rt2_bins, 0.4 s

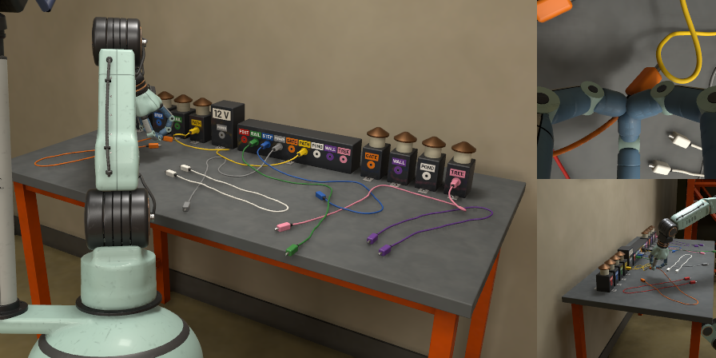R 567 13 56, 14 -34 -93, -60 -77 19, 1, tips 0 -8 132, 8 4 129, -6 6 133. Base. Camera -1051 -278 582, 93 -1 -37, -1 -100 2

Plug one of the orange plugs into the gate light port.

0 101 66 133 146 140 141 255 128 129 128 127 127 127 129 128 127 128 128 128
